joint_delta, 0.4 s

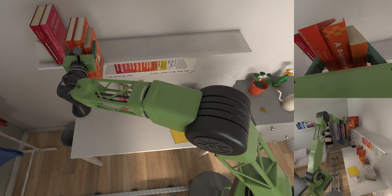R joints -12 37 75 -100 65 -66, 1087 7 1612, 64 -77 -2, -77 -64 0, 83. Torso joints 845. Base. Camera 549 298 2093, 29 -40 -87, -82 -57 -2

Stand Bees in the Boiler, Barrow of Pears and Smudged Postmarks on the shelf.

R553546418484450475490 B500500500
